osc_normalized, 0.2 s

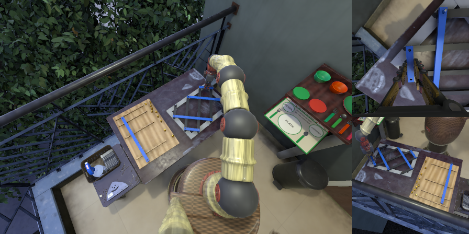R 817 22 681, 0 0 -100, -100 0 0, 20. Base. Camera 43 198 1682, 42 4 -91, 10 -99 0

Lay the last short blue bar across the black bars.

[0.002, -0.002, -0.021, 0.000, 0.000, 0.000, 0.81, 0.000, 0.000, 0.000]
